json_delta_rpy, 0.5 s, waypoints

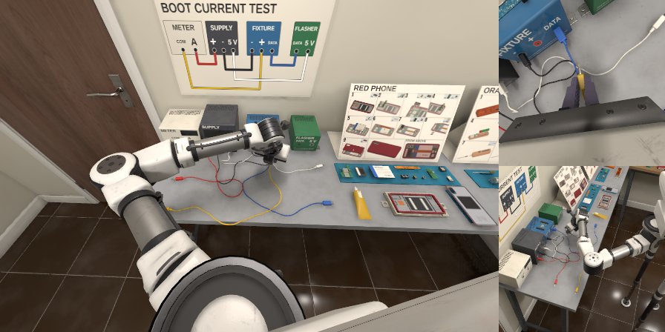R 700 -221 72, 37 -25 -90, -58 -82 -1, 11. Camera 246 -18 595, 64 -15 -76, -24 -97 0

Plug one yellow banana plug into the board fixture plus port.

{"arm": {"position": {"x": 70.2, "y": 26.9, "z": -19.9}, "rotation": {"roll": 0.1, "pitch": -0.1, "yaw": 18.1}, "grip": 0.00}}
